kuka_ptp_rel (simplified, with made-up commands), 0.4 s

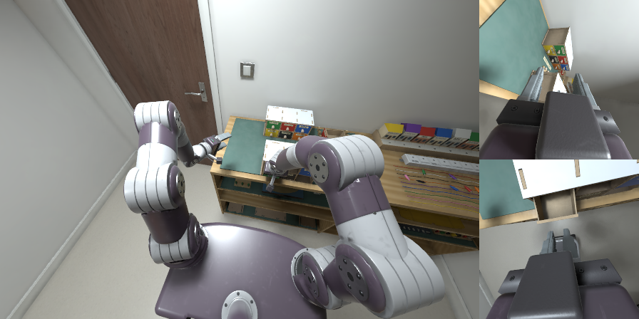R joints -24 2 55 93 -36 14 58, 432 -60 175, 35 0 -94, 0 -100 0, 18. L joints 20 25 37 106 -53 -65 84, 539 195 243, 83 -46 -31, 14 -37 92, 60. Torso joints 793. Base. Camera 14 15 829, 58 12 -81, 20 -98 0

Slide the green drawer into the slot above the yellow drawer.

R: PTP_REL {A1 -0.12, A2 -0.75, A3 12.46, A4 -9.29, A5 -9.10, A6 -1.71, A7 9.15}
L: PTP_REL {A1 -0.03, A2 -0.09, A3 0.06, A4 0.11, A5 0.07, A6 -0.05, A7 -0.10}
